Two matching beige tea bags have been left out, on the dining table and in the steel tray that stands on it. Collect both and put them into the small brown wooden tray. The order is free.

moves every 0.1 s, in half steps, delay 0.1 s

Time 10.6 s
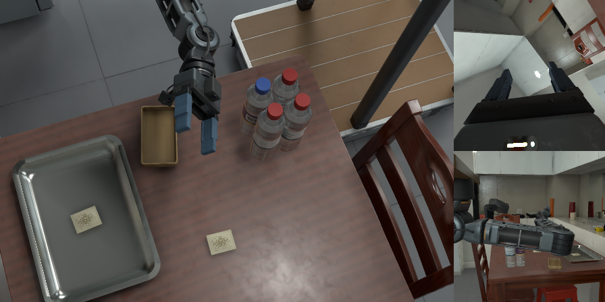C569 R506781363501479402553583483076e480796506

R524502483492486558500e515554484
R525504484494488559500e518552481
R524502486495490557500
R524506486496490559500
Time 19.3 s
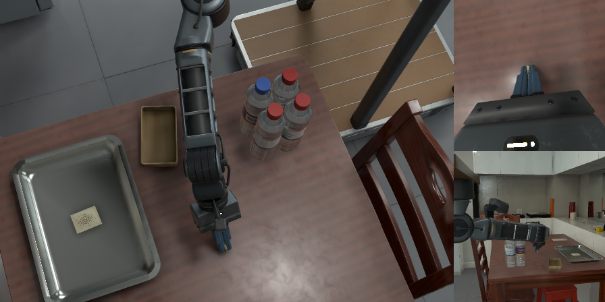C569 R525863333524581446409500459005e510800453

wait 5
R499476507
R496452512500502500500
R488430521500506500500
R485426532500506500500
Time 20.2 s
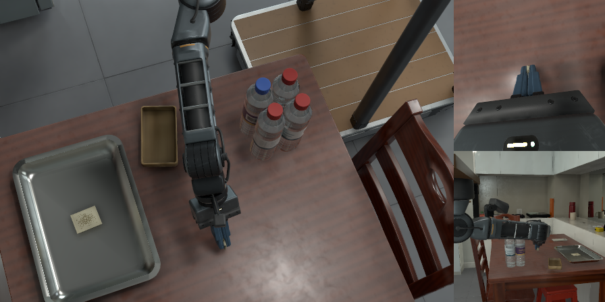C569 R524857334523581446408500460005e508797454

R470436553500510500500
R459452570500514500500
R452474582501516498500
R449488589501518498500
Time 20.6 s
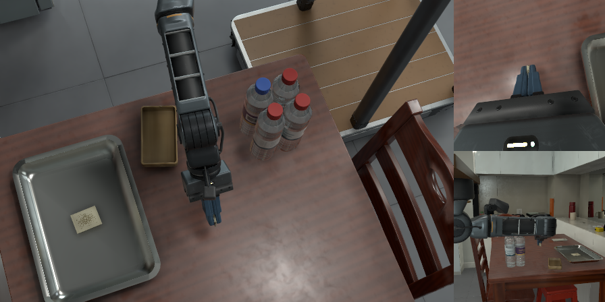C569 R517846346518581444405499468005e497789465

R449494589500516500500
R449496589500516500500
R448494587501516498500
R447494588501516498500
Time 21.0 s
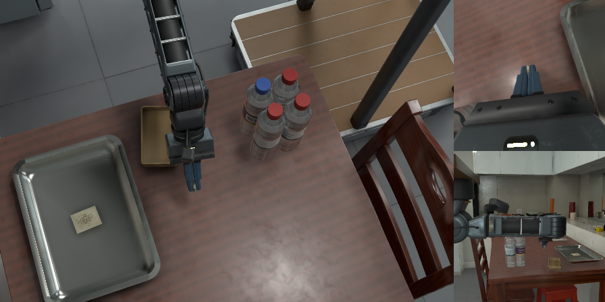C569 R506845364511581442402500480005e486785483

R447498588500518500500
R452504585500518500500
R459512573500514500500
R466520558500512500500
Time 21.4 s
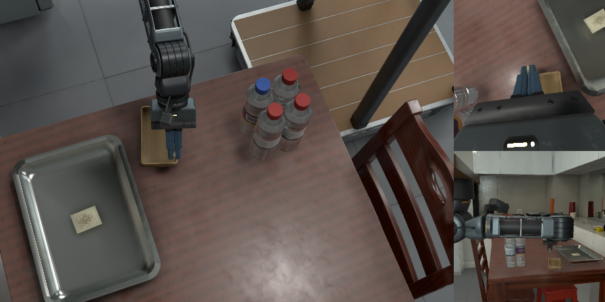C569 R495846382504581441400500493005e480783502

R476528540500510500500
R486528524500506500500
R496516512
hold
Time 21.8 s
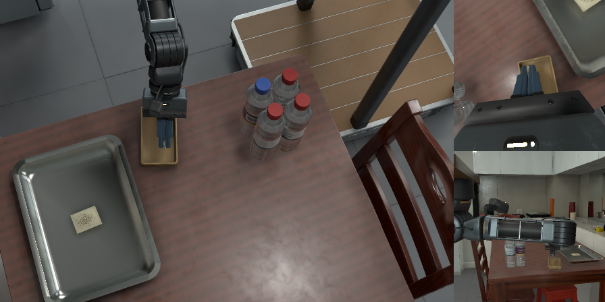C569 R490852389501581441400500499005e478786510

R502498501
R502498501
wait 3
R503496500
hold
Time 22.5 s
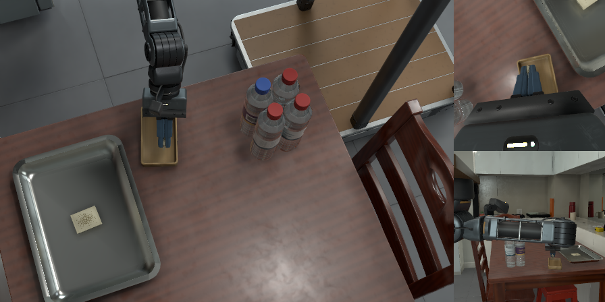C569 R490852390501581441400500499005e478787511

hold
hold
R491504492500502500500
R480514487
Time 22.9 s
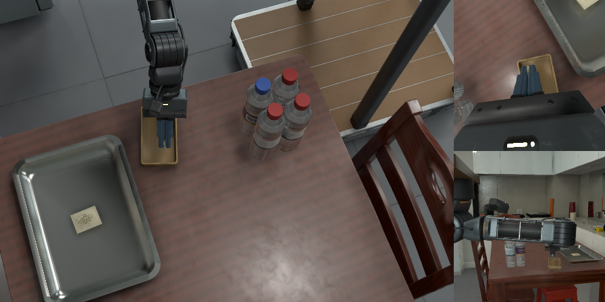C569 R490852389501581441400500499005e478787511

R483526489502502501500
R494532495
R501528498
R500522500500500500540
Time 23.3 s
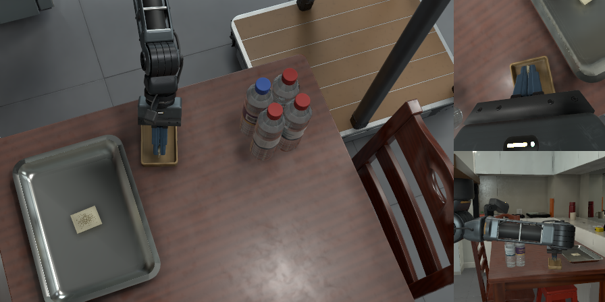C569 R487858387500581442400500500005e479790508

R499510502500500500540
R502502501500500500540
R502496501500500500540
R502496501500500500533
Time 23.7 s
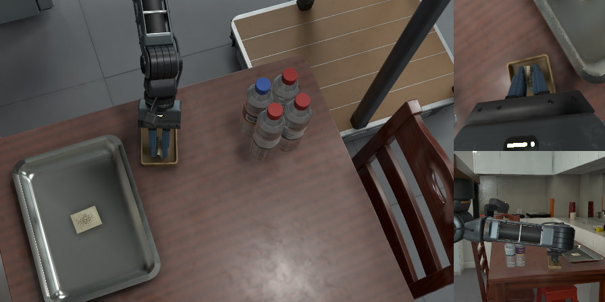C569 R487861387500581442400500500022e479792507

hold
hold
hold
hold
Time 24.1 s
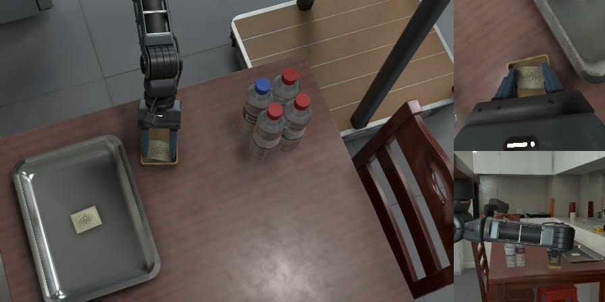C569 R487861387500581442400500500051e479792507

hold
hold
hold
R500496503
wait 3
R502474501
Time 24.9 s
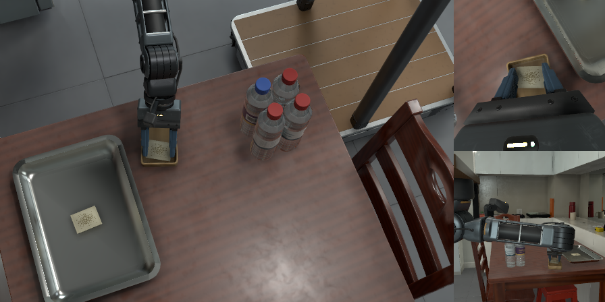C569 R486861387500581442400500500051e479792508

R500450500497502500500
R495430493
R487424482499504502500
R472440465496514502500
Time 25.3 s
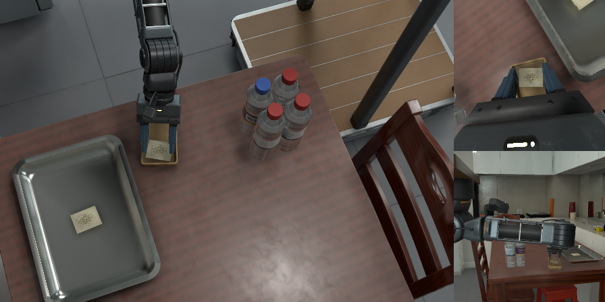C569 R486852387499581441400500501051e479788508

R455462448490526502500
R443480434489532504500
R437490426489532504523
R433494420489534504500
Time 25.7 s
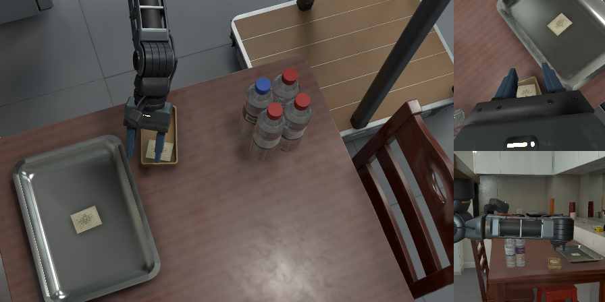C569 R477844376489578438401499516051e480784500

R431496424488534506500
R434498426488534506500e531516420
R436504430488532506500e536516424
R442514435488528506500
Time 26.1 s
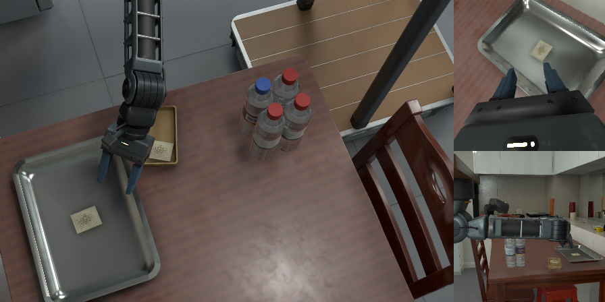C569 R463844359472573437408499540061e486788484

R448528440491524505500
R460540455495516503500
R471548466496510502500
R479544478496508502500
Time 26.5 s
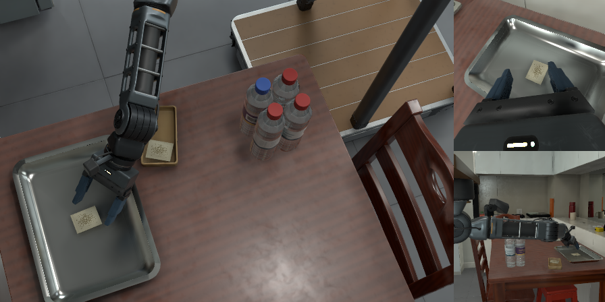C569 R452850346460568439416500554074e496794468

R487534484497506503500
R492518494
R497504500499502502500
hold
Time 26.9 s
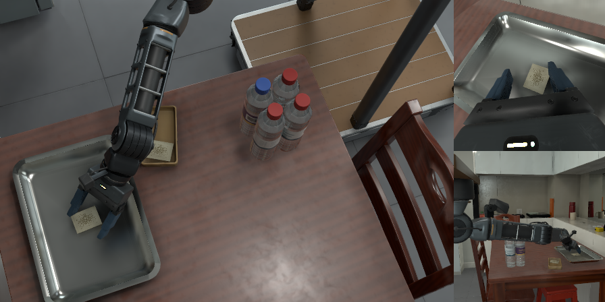C569 R448858342457567439418500558074e502799461

hold
hold
R497496503
R493496505
